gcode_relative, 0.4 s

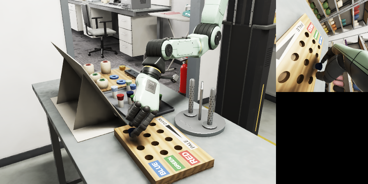R 729 162 73, 41 -30 -86, 52 85 -5, 24, tips 20 27 149, 20 86 150, 8 54 81, -14 50 74. Camera 1148 751 504, -55 -74 -40, -79 61 -2

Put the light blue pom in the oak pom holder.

G91 G1 X-28.5 Y-39.9 Z24.4 A0.0 B-0.1 C-0.5 S27.0
M100 (middle) -1.0 -2.5 5.4
M100 (ring) 1.1 -1.1 3.3
